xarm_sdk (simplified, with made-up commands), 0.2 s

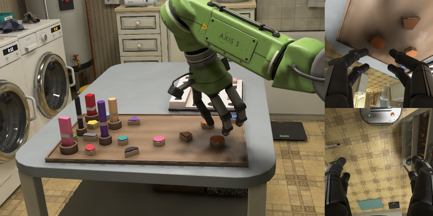R 387 -29 127, 0 0 -100, 0 100 0, 126, tips 18 -74 147, 18 74 147, -18 74 147, -18 -74 147. L 244 390 60, 25 -23 -94, 69 73 0, 40, tips 18 28 147, 18 -29 146, -18 -28 146, -18 27 146. Base. Camera -523 235 401, 87 33 -37, 34 -94 -5
right.set_servo_cartesian([387.4, -28.8, 127.2, -180.0, -0.1, -180.0])
right.set_gripper_position(850)
right.move_thumb(18.4, -73.8, 146.7)
right.move_index(18.4, 73.6, 146.7)
right.move_middle(-18.4, 73.6, 146.7)
right.move_ring(-18.4, -73.6, 146.7)
left.set_servo_cartesian([244.0, 389.7, 59.5, 179.7, 19.6, 136.5])
left.set_gripper_position(270)
left.move_thumb(18.1, 27.6, 146.5)
left.move_index(18.4, -28.5, 146.4)
left.move_middle(-18.4, -28.2, 146.4)
left.move_ring(-18.4, 27.4, 146.2)
base.move(0.0, 0.0, 0.0)

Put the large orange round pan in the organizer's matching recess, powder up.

right.set_servo_cartesian([387.5, -28.5, 127.2, -180.0, -0.1, -180.0])
left.set_servo_cartesian([240.4, 389.9, 56.9, 180.1, 19.2, 136.2])
left.set_gripper_position(269)
left.move_thumb(18.1, 28.0, 146.5)
left.move_index(18.4, -28.6, 146.3)
left.move_middle(-18.4, -28.2, 146.3)
left.move_ring(-18.4, 27.1, 146.2)
base.move(0.0, 0.1, 0.0)
